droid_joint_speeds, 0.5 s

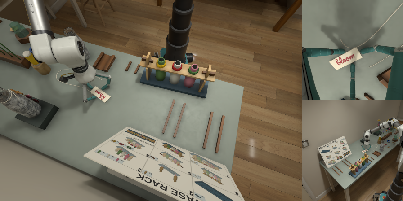R joints 84 71 -115 79 -89 57 19, 481 -494 -14, 3 -3 -100, -98 18 -3, 52, tips 0 -33 174, 28 16 174, -28 16 173. Torso joints 408. Base. Camera 846 -239 656, -41 1 -91, 7 100 -2

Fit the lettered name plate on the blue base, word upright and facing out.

[-0.03, -0.02, 0.00, -0.03, 0.01, -0.03, -0.02, 0.76, 0.000, 0.008, -0.005, -0.012, -0.007, -0.005, 0.013, -0.008, -0.007, 0.000, 0.000, 0.000, 0.000]
